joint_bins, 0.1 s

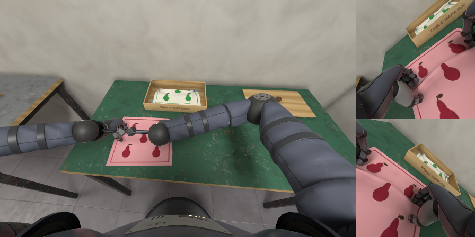R joints 75 7 -103 107 36 -91 109, 441 67 15, 0 2 -100, 100 -5 0, 30, tips 12 20 125, 20 64 126, 4 67 125, -13 61 122, -28 63 109. L joints 87 71 -119 127 30 -51 80, 449 265 15, 0 -2 -100, -100 5 0, 29, tips 15 -23 124, 22 -70 125, 4 -65 125, -13 -62 122, -27 -71 110. Torso joints 674. Base. Head 0 52. Camera 124 -3 558, 62 0 -79, 0 -100 0

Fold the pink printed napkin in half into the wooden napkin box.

128 126 128 126 128 128 128 69 128 128 128 128 127 128 128 127 128 128 126 128 128 127 128 128 130 128 127 129 129 126 60 128 127 128 128 128 128 128 129 128 128 129 128 128 129 128 128 128 128 128 128 128
